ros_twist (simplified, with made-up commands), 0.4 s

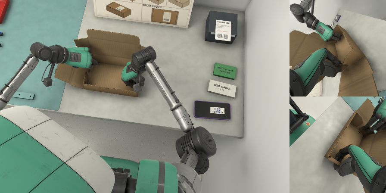R 468 -113 821, 2 -41 -91, 3 91 -41, 6, tips 16 37 122, 23 57 122, 6 59 121, -11 44 57, -22 42 51. L 508 94 847, 34 -9 -93, -3 99 -11, 0, tips 14 -39 124, 24 -49 125, 6 -51 125, -10 -40 60, -21 -40 54. Base. Camera 49 -169 1829, 34 2 -94, 14 -99 3

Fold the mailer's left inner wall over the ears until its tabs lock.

right_twist: {linear: {x: 0.000, y: 0.000, z: 0.000}, angular: {x: 0.00, y: 0.00, z: 0.00}}
right_gripper: {position: 0.000}
right_thumb: {thumb_x: 0.000, thumb_y: 0.000, thumb_z: 0.000}
right_index: {index_x: 0.000, index_y: 0.000, index_z: 0.000}
right_middle: {middle_x: 0.000, middle_y: 0.000, middle_z: 0.000}
right_ring: {ring_x: 0.000, ring_y: 0.000, ring_z: 0.000}
right_little: {little_x: 0.000, little_y: 0.000, little_z: 0.000}
left_twist: {linear: {x: -0.009, y: -0.001, z: -0.012}, angular: {x: 0.00, y: 0.00, z: 0.00}}
left_gripper: {position: 0.000}
left_thumb: {thumb_x: 0.003, thumb_y: -0.003, thumb_z: -0.003}
left_index: {index_x: 0.000, index_y: 0.000, index_z: 0.000}
left_middle: {middle_x: 0.000, middle_y: 0.000, middle_z: 0.000}
left_ring: {ring_x: 0.000, ring_y: -0.003, ring_z: -0.006}
left_little: {little_x: -0.001, little_y: -0.004, little_z: -0.006}
cmd_vel: {linear: {x: 0.000, y: 0.000}, angular: {z: 0.000}}
